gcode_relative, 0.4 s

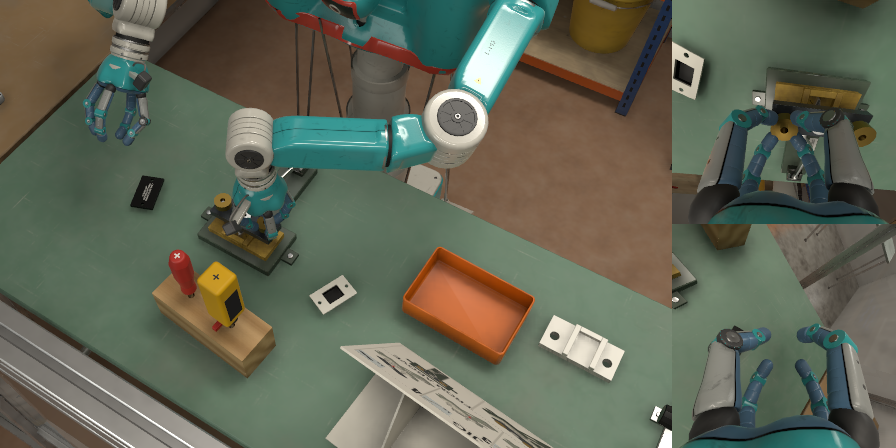R 530 -235 171, 71 6 -70, 15 -99 6, 42, tips 0 -28 123, 28 0 123, 0 28 123, -28 0 123. L 516 42 82, 0 1 -100, 76 -65 -1, 23, tips 0 18 121, 18 0 121, 0 -18 121, -18 0 121. Base. Camera 1050 482 1130, -47 -27 -84, -48 88 -2

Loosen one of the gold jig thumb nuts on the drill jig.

T1 G91 G1 X0.0 Y0.0 Z0.0 A0.0 B0.0 C0.0 S42.7
T2 G91 G1 X0.7 Y0.6 Z0.1 A-0.2 B-0.3 C51.4 S8.7
